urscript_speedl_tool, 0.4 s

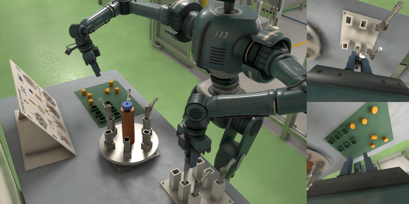R -248 713 1259, 29 96 5, -18 1 98, 32. L 123 717 703, -1 100 -1, 51 0 -86, 16. Base. Camera 895, 1 57 82, 100 -1 0

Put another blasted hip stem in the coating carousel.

speedl(in_tool([0.000, 0.000, 0.000, 0.00, 0.00, 0.00]), a=5) # right
rq_move(180) # right
speedl(in_tool([-0.007, -0.084, -0.117, 0.01, -0.01, 0.45]), a=5) # left
rq_move(255) # left
set_base([0.000, 0.000, 0.000])
